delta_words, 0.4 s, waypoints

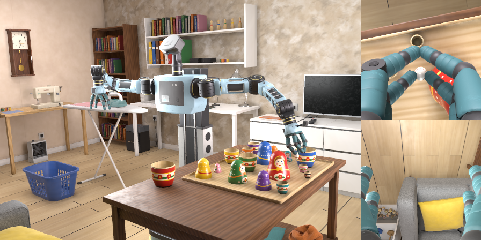R -498 274 2163, 0 100 0, 77 0 -64, 112, tips 19 -66 131, 19 66 131, -19 66 131, -19 -66 131. L 549 448 1646, 24 92 -32, -79 -1 -61, 0, tips 19 6 131, 19 -8 131, -19 -13 132, -19 13 131. Base. Camera 1339, -1 17 99, 100 3 0

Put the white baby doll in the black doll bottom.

R right 0 L right 8 down 33 away 2 ccw 1t500499499i500502498m500505498r500495498 B500500500
